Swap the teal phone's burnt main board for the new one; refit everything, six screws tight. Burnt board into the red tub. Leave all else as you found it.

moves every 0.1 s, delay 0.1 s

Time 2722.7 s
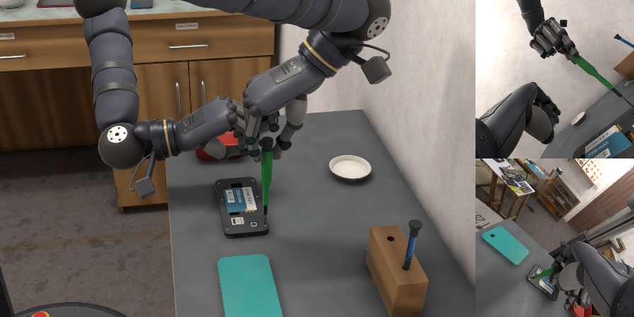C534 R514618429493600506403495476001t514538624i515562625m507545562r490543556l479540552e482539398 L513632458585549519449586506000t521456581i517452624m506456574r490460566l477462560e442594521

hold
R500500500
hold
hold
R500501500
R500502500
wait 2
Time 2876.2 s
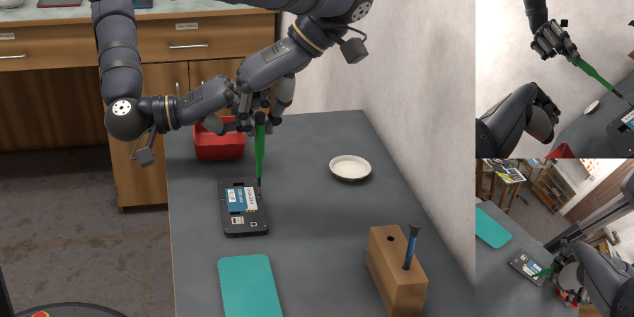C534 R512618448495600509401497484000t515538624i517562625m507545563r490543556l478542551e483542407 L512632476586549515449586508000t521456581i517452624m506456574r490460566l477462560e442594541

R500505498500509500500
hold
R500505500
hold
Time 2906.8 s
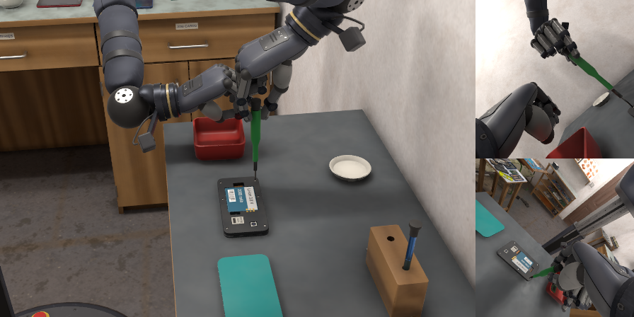C534 R511618458491599510403494476000t515538624i517562625m507545562r490543556l478542551e483543418 L512632487586549515449586508000t521456581i517452624m506456574r490460566l477462560e441593552

R499499500
R499498500e501495499
R500498500
Rt502521492
hold
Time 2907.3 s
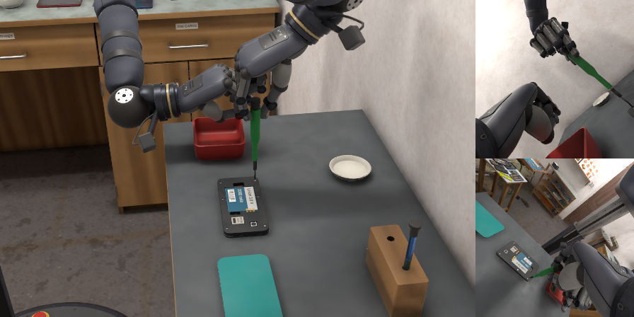C534 R511618458491599510403494476000t515538624i517562625m507545562r490543556l478542551e484542417 L512632487586549515449586508000t521456581i517452624m506456574r490460566l477462560e441592551

hold
R500500500
hold
hold
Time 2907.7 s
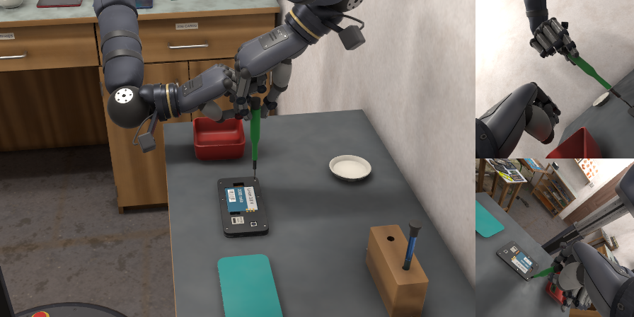C534 R511618458491599510403494476000t514538624i517562625m507545562r490543556l478542551e484542418 L512632487586549515449586508000t521456581i517452624m506456574r490460566l477462560e441593551

hold
hold
R500499499
R501500499
Rt504522491
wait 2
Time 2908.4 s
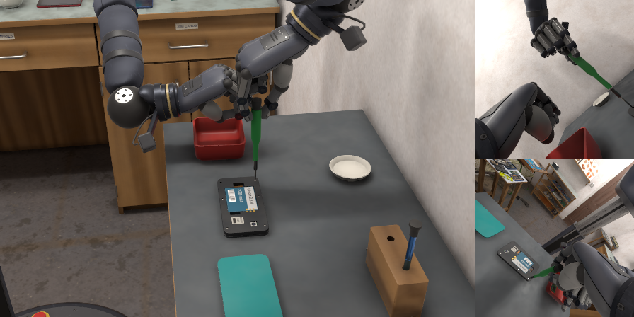C534 R511618458491599510403494476000t514538624i517562625m507545562r490543556l478542551e484542418 L512632487586549515449586508000t521456581i517452624m506456574r490460566l477462560e441593551

R499500500
hold
hold
hold
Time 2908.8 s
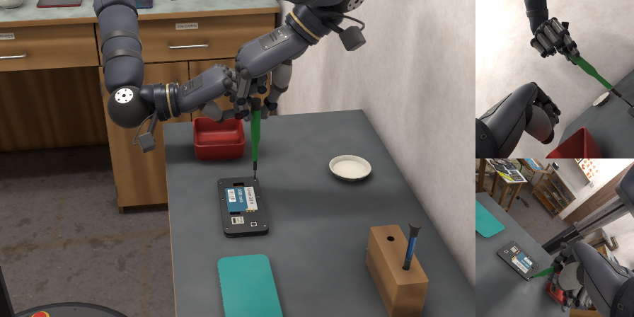C534 R511618458491599510403494476000t514538624i517562625m507545562r490543556l478542551e484542418 L512632487586549515449586508000t521456581i517452624m506456574r490460566l477462560e441593551

hold
R500500500
hold
R500500500
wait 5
R500501500
hold
R500501500
hold
hold
R500500500
R500498500
hold
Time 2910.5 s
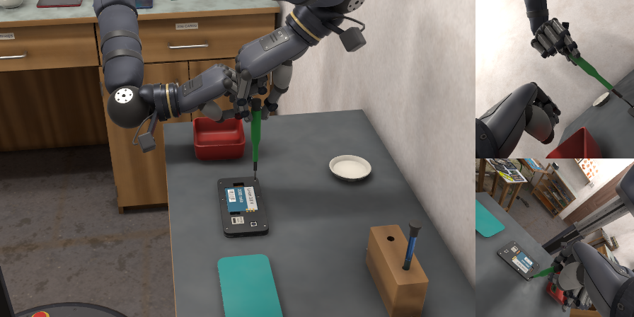C534 R511618458491599510403494476000t514538624i517562625m507545562r490543556l478542551e484542418 L512632487586549515449586508000t521456581i517452624m506456574r490460566l477462560e441593551

hold
hold
R499501500
R500502500
R500502499
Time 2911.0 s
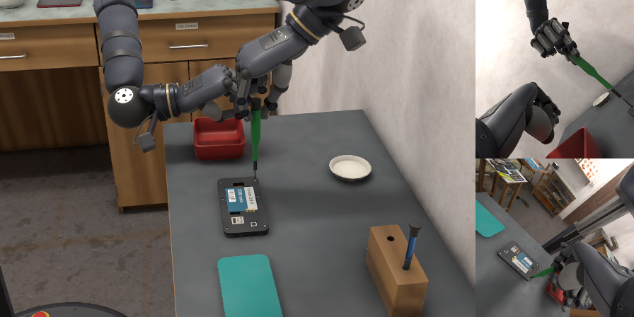C534 R511618458491599510403494476000t514538624i517562625m507545562r490543556l478542551e484542418 L512632487586549515449586508000t521456581i517452624m506456574r490460566l477462560e441593551

hold
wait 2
R500499500
R500498500
hold
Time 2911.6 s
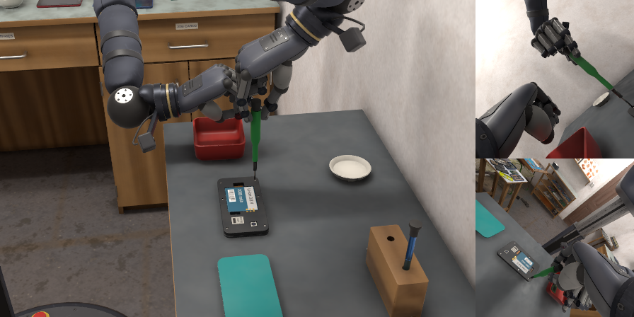C534 R511618458491599510403494476000t514538624i517562625m507545562r490543556l478542551e484542417 L512632487586549515449586508000t521456581i517452624m506456574r490460566l477462560e441593551

hold
R500500500
hold
R500500500
Rt505522491
hold
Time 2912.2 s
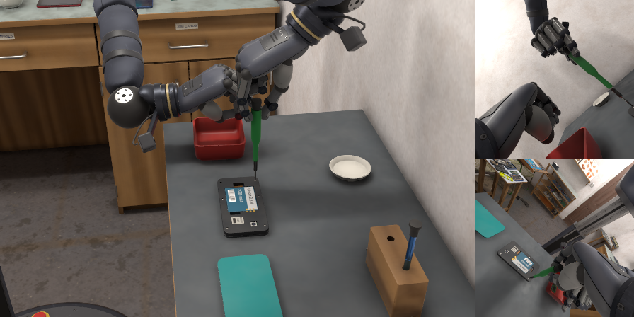C534 R511618458491599510403494476000t514538624i517562625m507545562r490543556l478542551e484542418 L512632487586549515449586508000t521456581i517452624m506456574r490460566l477462560e441593551

R500501500
R500502500
hold
hold
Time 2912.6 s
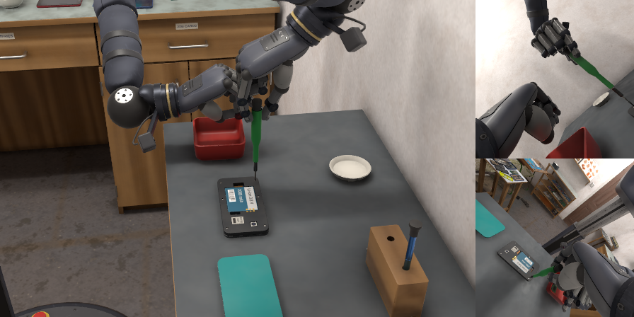C534 R511618458491599510403494476000t515538624i517562625m507545562r490543556l478542551e484542418 L512632487586549515449586508000t521456581i517452624m506456574r490460566l477462560e441593551

R500500500
R500499500
R500499501
hold
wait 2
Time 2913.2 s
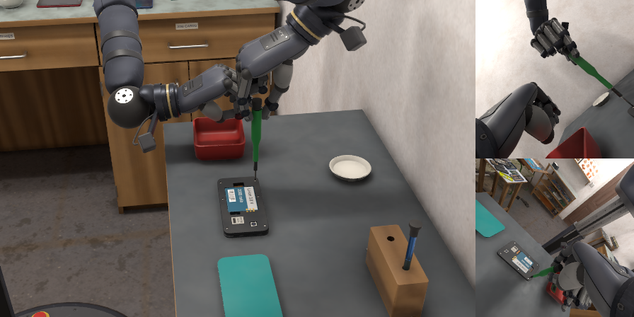C534 R511618458491599510403494476001t515538624i517562625m507545562r490543556l478542551e484542418 L512632487586549515449586508000t521456581i517452624m506456574r490460566l477462560e441593551

hold
hold
R500500501
hold
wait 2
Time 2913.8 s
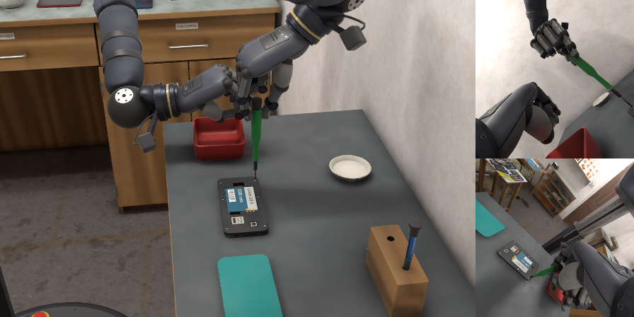C534 R511618459491599510403494476001t515538624i517562625m507545562r490543556l478542551e484542418 L512632487586549515449586508000t521456581i517452624m506456574r490460566l477462560e441593551

R500501499
R500502499
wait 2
R500502500
R500503500
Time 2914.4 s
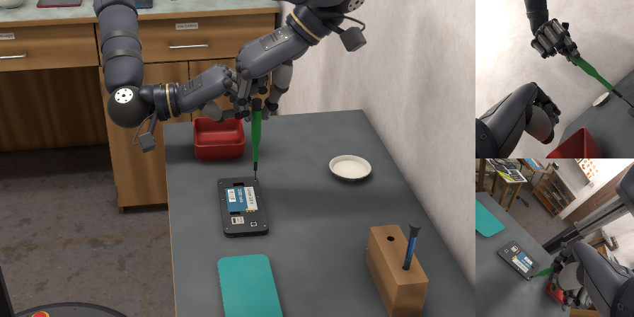C534 R511618458491599510403494476000t515538624i517562625m507545562r490543556l478542551e484543418 L512632487586549515449586508000t521456581i517452624m506456574r490460566l477462560e441593551

R501504500
R501505500500501500500
R500505500500506500500
R500505499500511500500
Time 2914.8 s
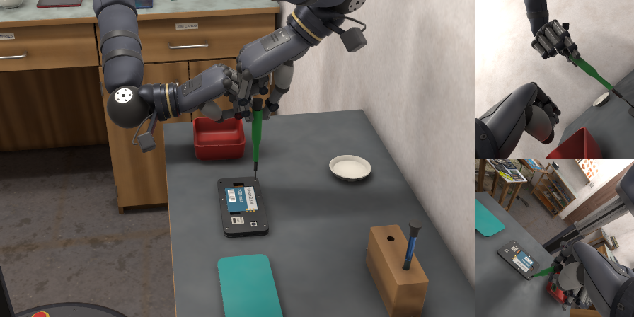C534 R511618459491599510403494476000t515538624i517562625m507545562r490543556l478542551e483543419 L511632487586549515449586508000t521456581i517452624m506456574r490460566l477462560e441592551

R500505498500514500500
R500505498500513500500
R500505498500509500500
hold
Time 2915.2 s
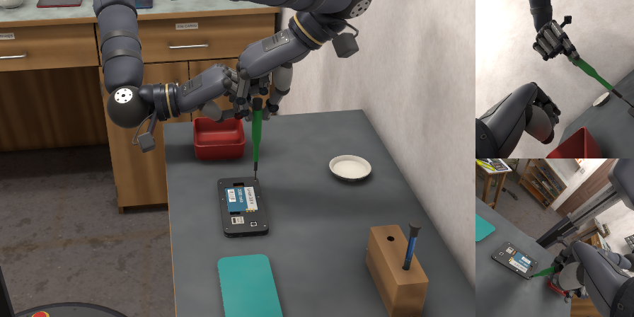C534 R512619458493599511400494494000t514538624i517562625m507545562r490543556l478542551e483544415 L511632487586549515449586508000t521456581i517452624m506456574r490460566l477462560e441593551

hold
R500505500500506500500
R500505499500512500500
R500505498500514500500e498500485
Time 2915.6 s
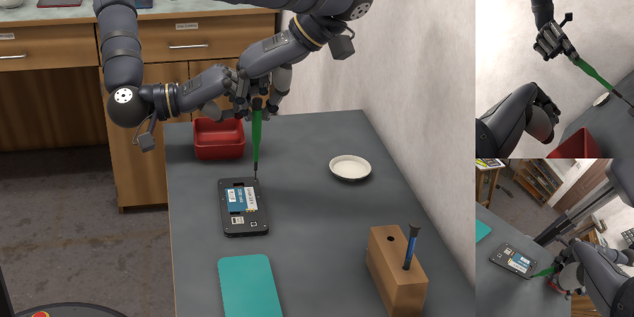C534 R512619458494599511400494502000t513538624i517562625m507545562r490543556l478542551e483545411 L511632487586549515449586508000t521456581i517452624m506456574r490460566l477462560e441593551

R500505497500513500500
R500505498500509500500
hold
hold
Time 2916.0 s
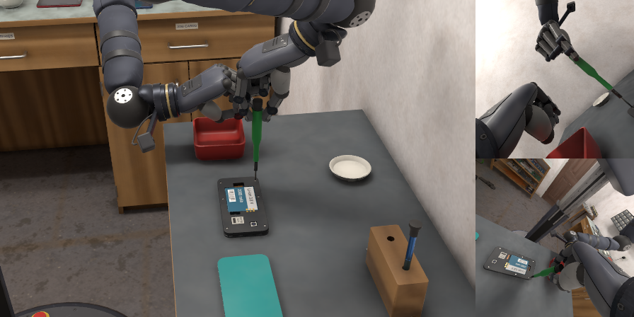C534 R511619458496599512402494517000t513538624i517562625m507545562r490543556l478542551e482544407 L511632487586549515449586508000t521456581i517452624m506456574r490460566l477462560e441593552

hold
R499505499500506500500
R499505498500512500500
R499505497500514500500
